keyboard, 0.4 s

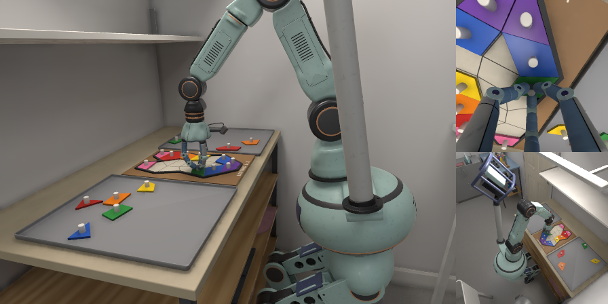R -112 367 947, -1 100 0, -45 0 -89, 8, tips 0 -13 146, 10 5 146, -11 6 146. Base. Camera 404, -1 33 95, 100 4 0

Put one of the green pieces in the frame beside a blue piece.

> r5 z10 thumb 0 -17 5 index 18 12 8 middle -18 12 8
